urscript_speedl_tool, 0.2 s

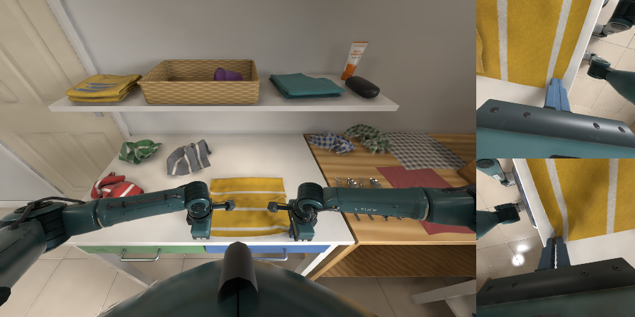R 183 571 245, 0 100 0, 0 0 100, 5. L -105 571 251, 0 100 1, 1 1 -100, 0. Base. Head 0 43. Camera 1404, 0 68 73, 100 0 0

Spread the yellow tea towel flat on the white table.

speedl(in_tool([0.000, 0.000, 0.000, 0.00, 0.00, 0.00]), a=5) # right
rq_move(238) # right
speedl(in_tool([0.002, -0.002, -0.002, 0.00, 0.00, 0.00]), a=5) # left
rq_move(255) # left
set_base([0.000, 0.000, 0.00])
set_head([0.00, 0.00])
